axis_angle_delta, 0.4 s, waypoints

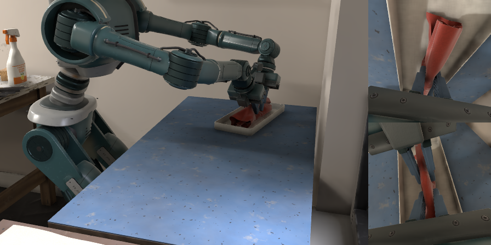R 528 108 43, 25 59 -76, 92 -38 1, 17. L 545 152 41, -15 -39 -91, 93 -36 1, 18. Base. Camera 502 -1342 475, -13 94 -32, 99 15 1

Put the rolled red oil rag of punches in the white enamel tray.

right position: 0.3 -0.2 -0.3; gripper: 3.2
left position: 0.1 -0.1 -0.3; gripper: 2.8
base: 0.0 0.0 0.0
